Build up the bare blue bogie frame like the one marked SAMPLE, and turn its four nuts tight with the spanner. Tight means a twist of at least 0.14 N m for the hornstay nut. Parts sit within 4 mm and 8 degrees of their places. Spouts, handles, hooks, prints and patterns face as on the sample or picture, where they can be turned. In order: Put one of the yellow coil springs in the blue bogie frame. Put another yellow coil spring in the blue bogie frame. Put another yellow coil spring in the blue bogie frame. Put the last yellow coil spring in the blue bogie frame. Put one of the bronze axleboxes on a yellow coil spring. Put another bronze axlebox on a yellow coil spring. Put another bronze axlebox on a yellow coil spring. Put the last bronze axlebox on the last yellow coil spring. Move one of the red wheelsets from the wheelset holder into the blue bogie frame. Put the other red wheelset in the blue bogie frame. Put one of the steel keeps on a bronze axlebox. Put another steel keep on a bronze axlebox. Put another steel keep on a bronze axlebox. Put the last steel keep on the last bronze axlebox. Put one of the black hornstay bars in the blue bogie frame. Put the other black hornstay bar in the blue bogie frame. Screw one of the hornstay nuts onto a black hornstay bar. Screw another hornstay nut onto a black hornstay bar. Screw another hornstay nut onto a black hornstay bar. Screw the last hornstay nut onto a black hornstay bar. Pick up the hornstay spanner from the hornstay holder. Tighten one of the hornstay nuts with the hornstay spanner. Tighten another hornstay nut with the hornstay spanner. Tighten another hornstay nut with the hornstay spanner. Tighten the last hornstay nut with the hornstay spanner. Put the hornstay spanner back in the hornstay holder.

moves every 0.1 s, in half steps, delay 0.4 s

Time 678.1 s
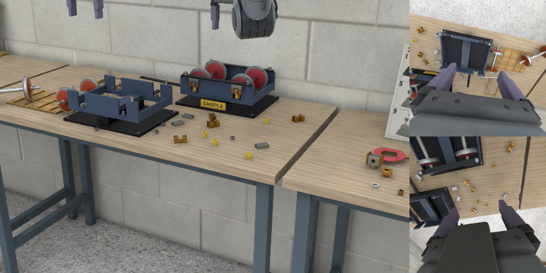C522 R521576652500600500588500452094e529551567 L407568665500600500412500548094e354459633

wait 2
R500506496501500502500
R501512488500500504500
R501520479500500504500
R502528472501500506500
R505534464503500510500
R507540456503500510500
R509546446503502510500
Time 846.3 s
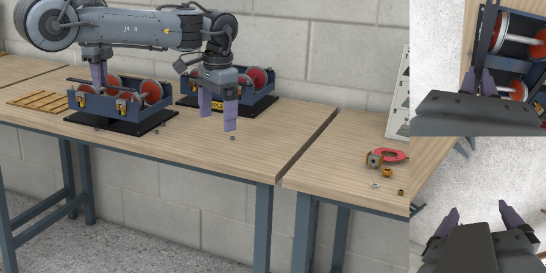C522 R507604528500600500551500414094e430537482 L417619648500600500549500587019e382495694

hold
hold
hold
hold
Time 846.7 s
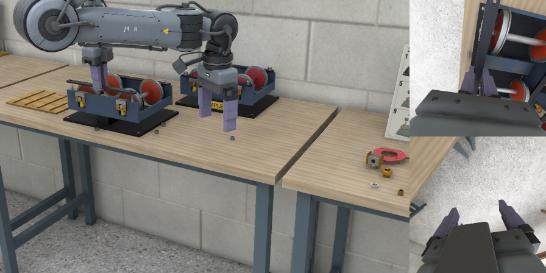C522 R507604528500600500551500414094e430537482 L418620648500600500549500587019e383495694

hold
L499498503
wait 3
L500502500
L502508499500498500500
L502512499
L500516500
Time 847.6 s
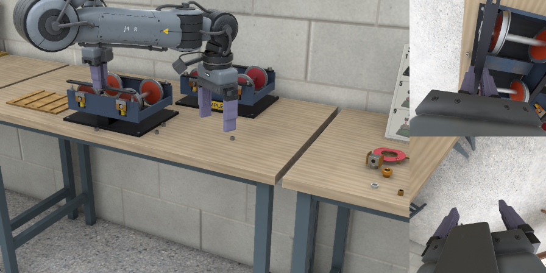C522 R507604528500600500551500414094e430537482 L417620648500600500549500587019e383495694

L498518501
L498518501
L498516501
L498516501e515512504
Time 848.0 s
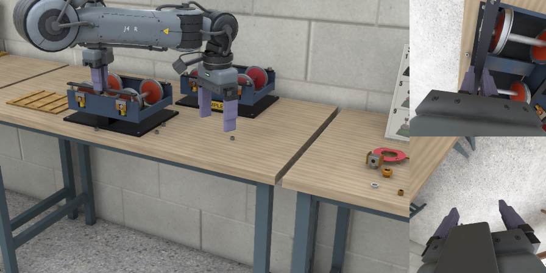C522 R507604528500600500551500414094e430537482 L418623648500600500548500588019e384497694

hold
hold
hold
L497502499
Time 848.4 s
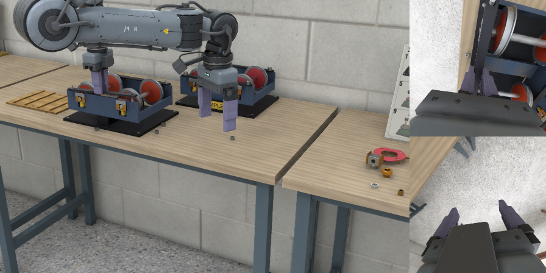C522 R507604529500600500551500414094e430537482 L418624648501600500548500588019e385499694

L499488498
L499476498500502500500
L501472502500502500500
L500482500
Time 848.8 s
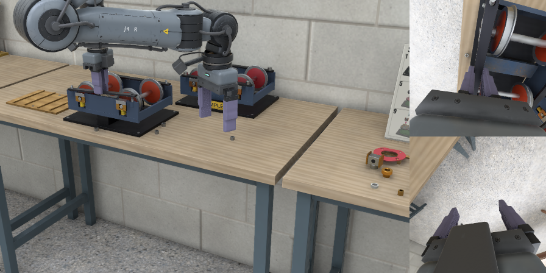C522 R507604528500600500551500414094e430537482 L418624648500600500548500588019e385499694

L500492500
hold
hold
hold
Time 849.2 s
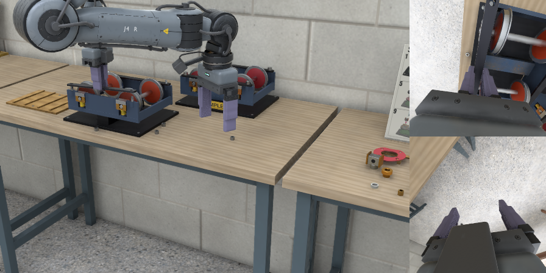C522 R507604528500600500551500414094e430537482 L418620648500600500549500587019e383495694

L505500497
L509500496
L511498495
L507498496
hold
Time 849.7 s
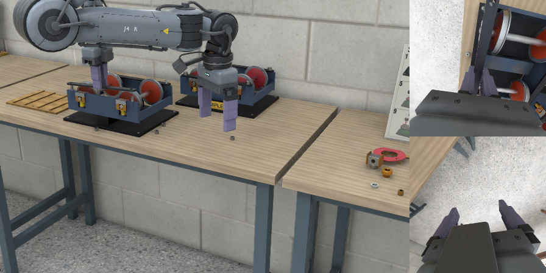C522 R507604528500600500551500414094e430537482 L418620648500600500549500587019e384496694

hold
hold
L507498496
L512498492
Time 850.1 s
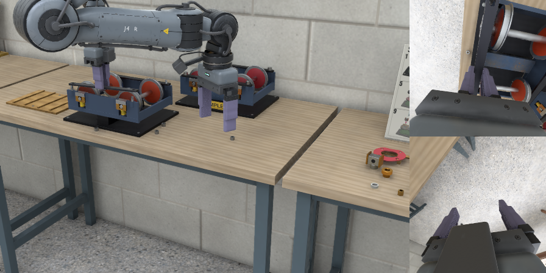C522 R507604528500600500551500414094e430537482 L419620647500600500549500587019e385497694

L512500492
L507500496
hold
hold
L500498500
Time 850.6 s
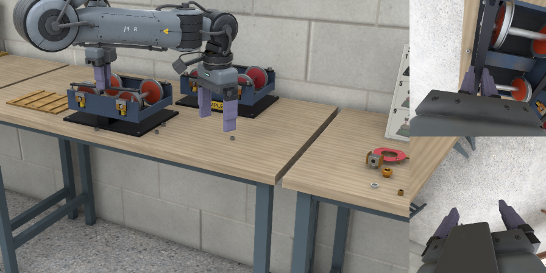C522 R507604528500600500551500414094e430537482 L421620646500600500549500587019e386498694

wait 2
L500502500
L500508500
L499512498
L499516498
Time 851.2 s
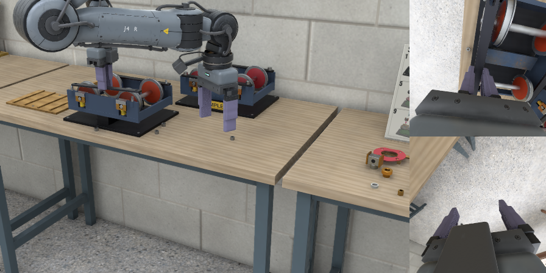C522 R507604528500600500551500414094e430537482 L422620646500600500549500587019e386498695

L500520500
L498520501
L496518502
L496516502
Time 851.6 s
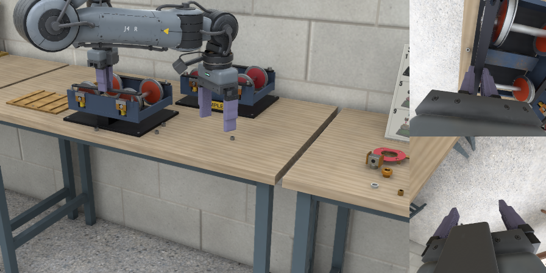C522 R507604528500600500551500414094e430537482 L422623646499600501549500587019e387501694

hold
hold
L496502502
L496488502
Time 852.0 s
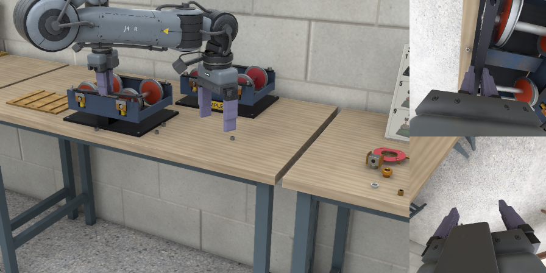C522 R507604528500600500551500414094e430537482 L422624646501600500549500587019e388501694

L497476499
L498472501
L498482501
hold
hold
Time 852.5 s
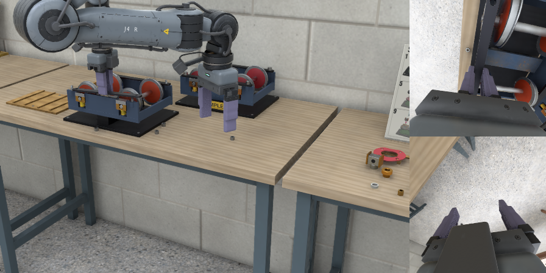C522 R507604528500600500551500414094e430537482 L422623646500600500549500587019e387500694

L502498499
hold
hold
L492502506500500504500
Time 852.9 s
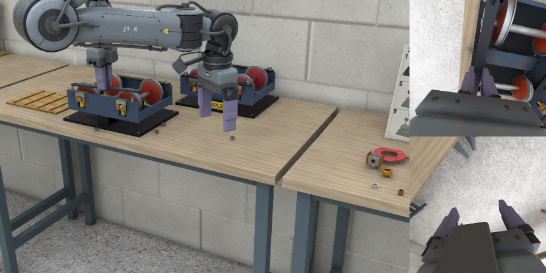C522 R507604528500600500551500414094e430537482 L422620646500600500549500587019e386499694

L483504511502500508500
L481504512504500507500
L484502508503500505500
L489502505502500504500
L496502502
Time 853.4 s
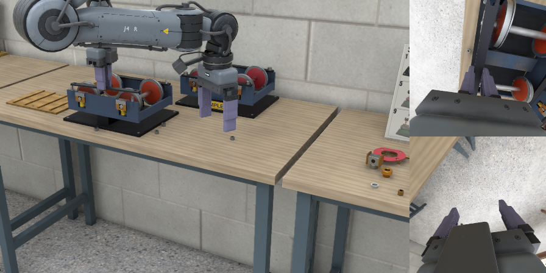C522 R507604528500600500551500414094e430537482 L420621647497600501549501587019e386499694

hold
L500500500
hold
hold
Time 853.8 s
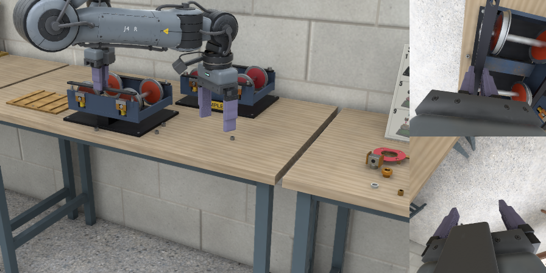C522 R507604528500600500551500414094e430537482 L418621648494600502549501587019e386499694

L500500500
L500504500
L500512500
L500520500
L500522500
L500518500
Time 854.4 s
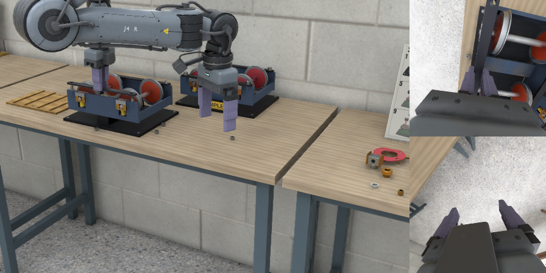C522 R507604528500600500551500414094e430537482 L418622648494600502549501587019e386499694

hold
hold
L501500502
hold
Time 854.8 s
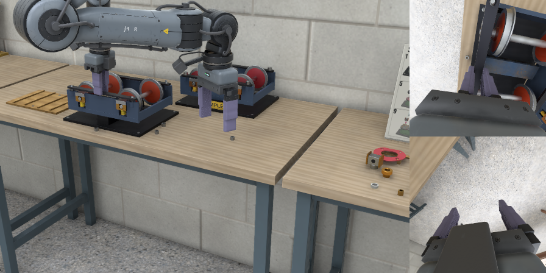C522 R507604528500600500551500414094e430537482 L418626648494600502549501587019e388503694

L501500502500498500510
L500500500500500500507
hold
hold
hold
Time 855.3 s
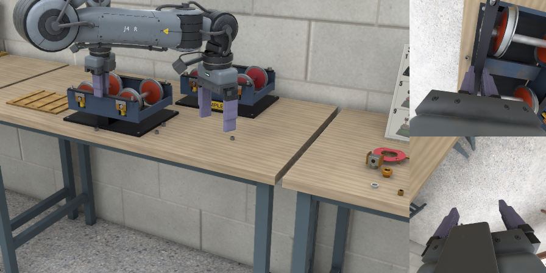C522 R507604528500600500551500414094e430537482 L418627648494600502548501588019e388503694

hold
L500498500
L500482500
L504464500500498500500
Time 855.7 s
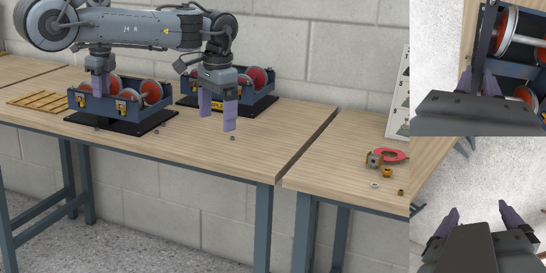C522 R507604528500600500551500414094e430537482 L418627648494600502549501587026e388503694

L526454494500488500500
L553454485499478498500
L581470478499472498500
L599488474500468500500e582556508
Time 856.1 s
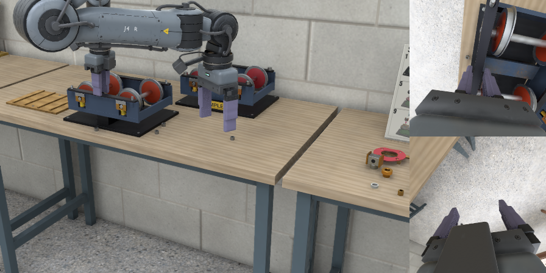C522 R507604528500600500551500414094e430537482 L418623648494600502548501588026e387500694

L608500471500466500500e599566502
L607506472500466500500e602564494
L604512471500466500500
L605514473501466497500
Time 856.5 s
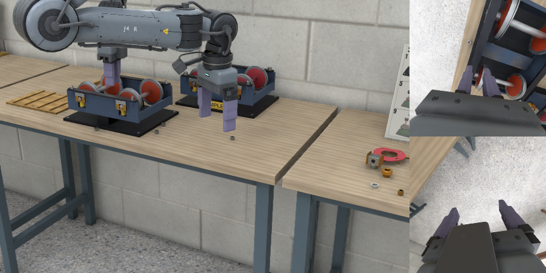C522 R507604528500600500551500414094e430537482 L434616643495600501530501595026e396506696

L604516471501468497500
L604518471500468500500
L606518470500466500500
L605520473501466497500
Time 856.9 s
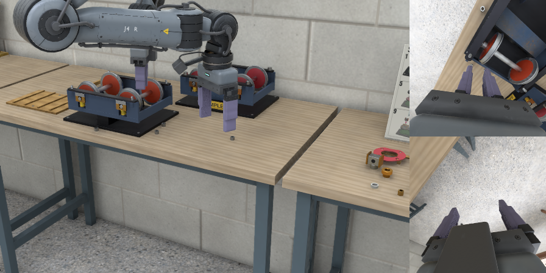C522 R507604528500600500551500414094e430537482 L458618637497600500505501600026e418519693

L603522474501468497500e579526457
L603524474501468497500e579522452
L605526473501466497500e575522448
L602530472499466498500
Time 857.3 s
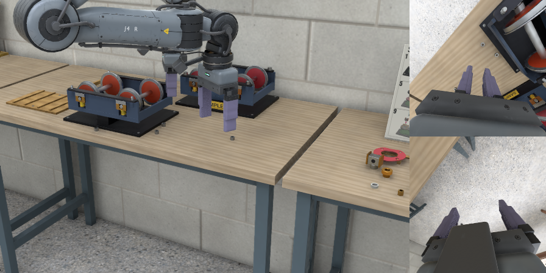C522 R507604528500600500551500414094e430537482 L481622630498600499480500598026e436528684

L599534474501468497500
L595540475502468499500
L577552480502472499500
L556556486501476497500
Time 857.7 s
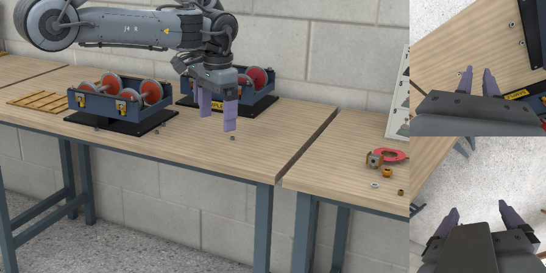C522 R507604528500600500551500414094e430537482 L503628624499600499456501590026e453533672

L526544494501486497500
L506526499
L499514503
L499508503500500500500
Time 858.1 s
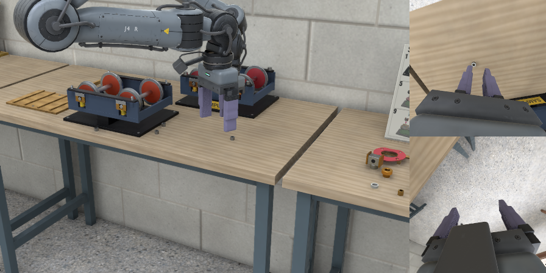C522 R507604528500600500551500414094e430537482 L520639619500600499437500578026e464537657

hold
hold
hold
L501516502
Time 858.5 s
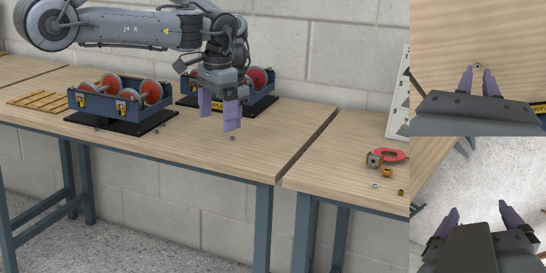C522 R507604528500600500551500414094e430537482 L521643619500600500436500577026e465538654

L503530501
L502536499
L500536500
L498528501
L499516498502500499483
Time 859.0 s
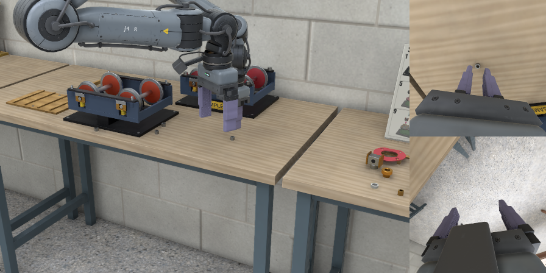C522 R507604528500600500551500414094e430537482 L522645619500600500436500577026e465539652

L500508500
L502504499
L501502502
hold
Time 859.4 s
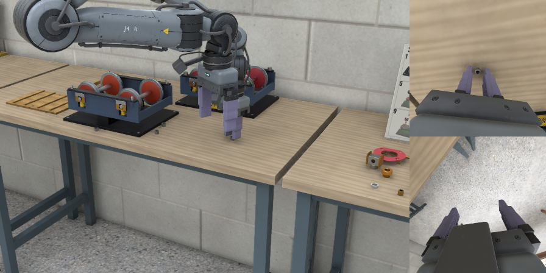C522 R507604528500600500551500414094e430537482 L522652619500600500436500577026e466540648

hold
hold
hold
L500488500
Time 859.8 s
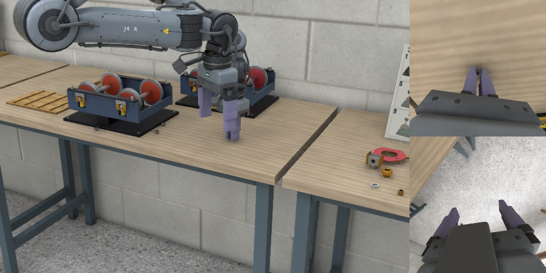C522 R507604528500600500551500414094e430537482 L522653619500600500436500577012e466540648

L497474504500498500500e498490523
L485458519500494500500
L464448536498492501500
L446448553498490501500
L436450565500488500500
L432456569500486500500e431478577
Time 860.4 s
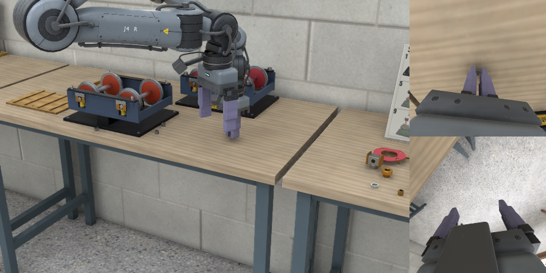C522 R507604528500600500551500414094e430537482 L521649620501600501435500576012e464539654

L430460570499486503500
L430462570499488503500
L430462570500488500500
L430464570500488500500
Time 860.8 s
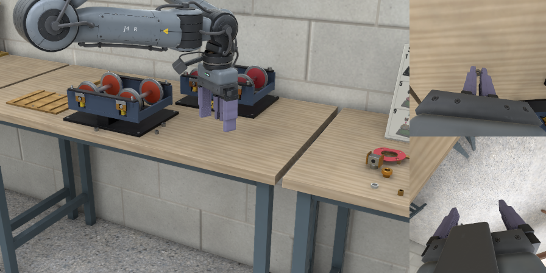C522 R507604528500600500551500414094e430537482 L510637632501600500429501570012e450535671

L431464572500488500500
L431466572500488500500
L431466572500486500500e426448539
L431468572500486500500e430444535
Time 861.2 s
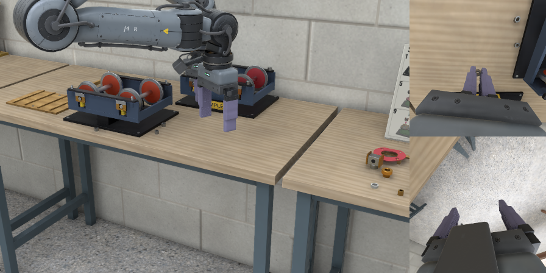C522 R507604528500600500551500414094e430537482 L494629648500600500422500563012e433529684

L434470570500488500500
L442478558498490501500
L455488544500492500500
L477504525
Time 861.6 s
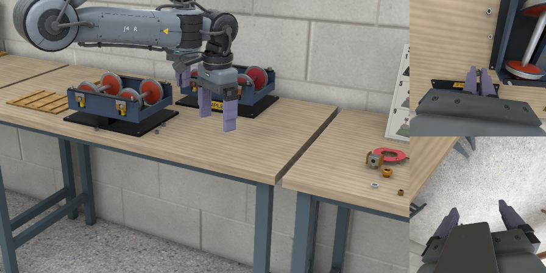C522 R507604528500600500551500414094e430537482 L479621664501600500416500555012e416518693

L493514508
L500512500
L500506500
hold
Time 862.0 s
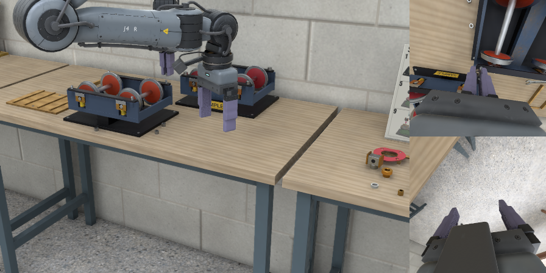C522 R507604528500600500551500414094e430537482 L468617676501600500413500549012e406511696

hold
hold
L502504499498500501500
L502510499
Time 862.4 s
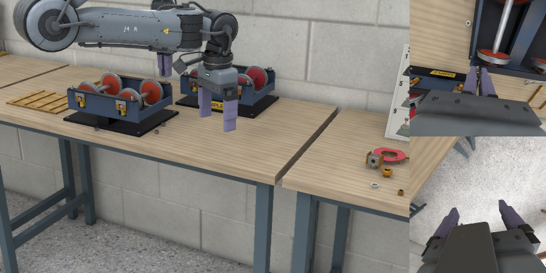C522 R507604528500600500551500414094e430537482 L468619676501600500413500549012e406512695

L500516500
L498518501
L498512501
hold
hold
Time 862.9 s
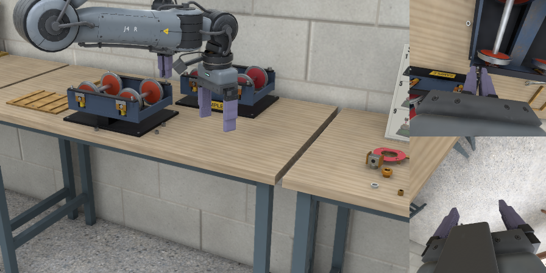C522 R507604528500600500551500414094e430537482 L468621676500600499413501549012e407513695

L500500500501500502500
hold
hold
L500502500
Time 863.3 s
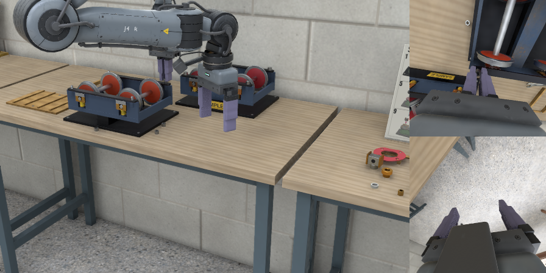C522 R507604528500600500551500414094e430537482 L468623676500600499413501549012e407513695

L500506500500506500500
L500506500500546500500
L500502500499588498500
L500502500499606498500
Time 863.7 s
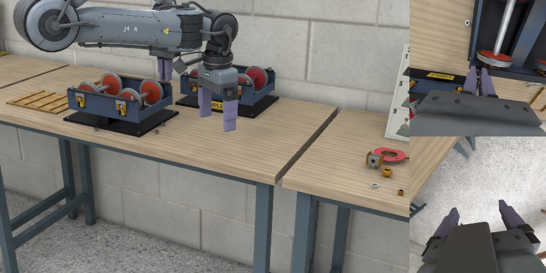C522 R507604528500600500551500414094e430537482 L468623676500600500413500549012e407514695

L500502500500608500500e512488507
L499502498500608500500
L499502498500610500500
L499502498500610500500
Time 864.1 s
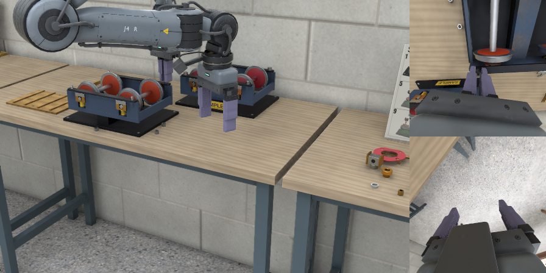C522 R507604528500600500551500414094e430537482 L468624676500600500442500581012e408513695

L499502498500610500500
L499502498500610500500e512486507
L499502498499608498500
L499502498500608500500
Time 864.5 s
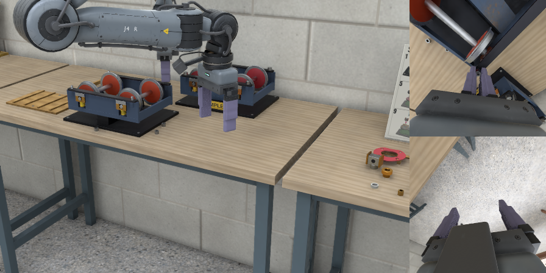C522 R507604528500600500551500414094e430537482 L468624676500600500520500598012e410511696

L499502498500608500500
L499502498500610500500
L499502498500610500500
L499502498500610500500e514486506
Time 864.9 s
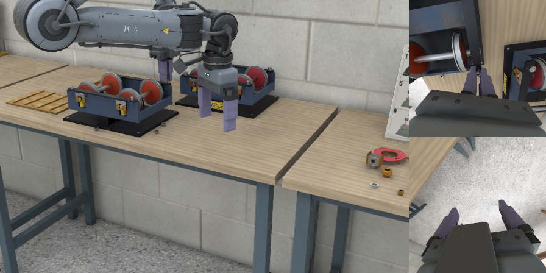C522 R507604528500600500551500414094e430537482 L468624676500600500586500551012e413508698

L499500498497608499500
L499500498498608501500
L499500498500610500500
L498500496499610498500
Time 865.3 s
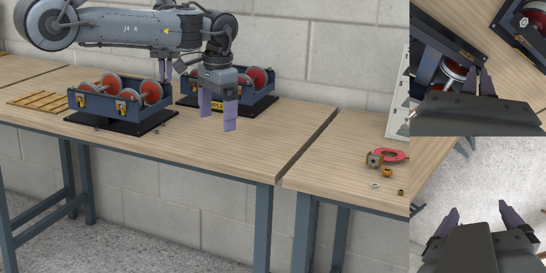C522 R507604528500600500551500414094e430537482 L468624676500600500592500462012e415506699

L498500496499608498500e513486505
L498500496500608500500
L499500498500610500500
L499500498498610501500
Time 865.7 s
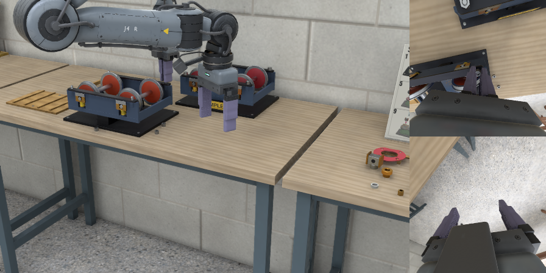C522 R507604528500600500551500414094e430537482 L468624676500600500544500410012e417504699

L499500498498610501500
L499500498500608500500e518486505
L499500498499600498510
L499500498500564500506
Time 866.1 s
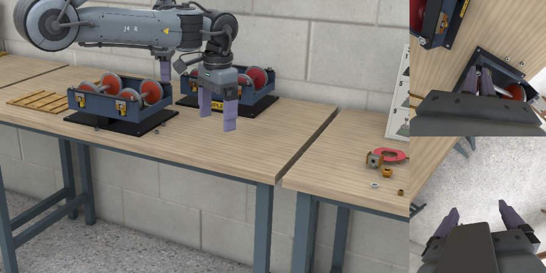C522 R507604528500600500551500414094e430537482 L468624676500600500463500407012e420501700

L499500498500522500500
hold
L499500498498500501500
hold
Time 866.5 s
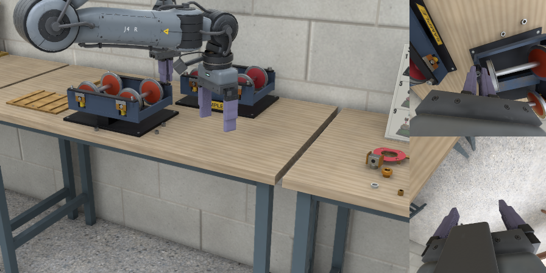C522 R507604528500600500551500414094e430537482 L468624676500600500409500458012e423499701

hold
hold
hold
hold
